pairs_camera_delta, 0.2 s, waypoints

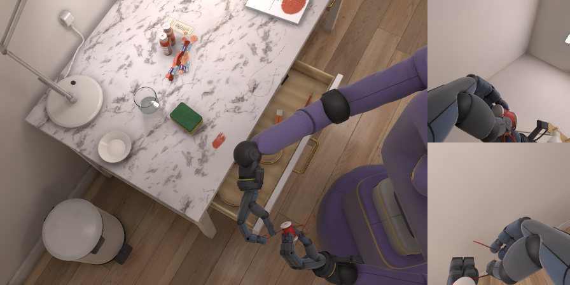R 128 227 990, 67 74 -5, -74 67 6, 12, tips 17 26 106, 26 54 106, 7 54 106. L 187 225 969, -48 -87 -6, 74 -44 51, 8, tips 20 -27 105, 26 -50 107, 7 -50 107. Camera 1976, -7 -34 -94

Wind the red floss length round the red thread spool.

R: position x=+24 y=-13 z=+25 rotation rx=-5.1 ry=+3.7 rz=+6.7 grip=+1 thumb thumb_x=+0 thumb_y=+0 thumb_z=-1 index index_x=+0 index_y=+1 index_z=+0 middle middle_x=+0 middle_y=+1 middle_z=+0 | L: position x=+0 y=+0 z=+0 rotation rx=-0.1 ry=+0.0 rz=+0.0 grip=-8 thumb thumb_x=-1 thumb_y=-13 thumb_z=-4 index index_x=+0 index_y=+10 index_z=-5 middle middle_x=+0 middle_y=+7 middle_z=-2
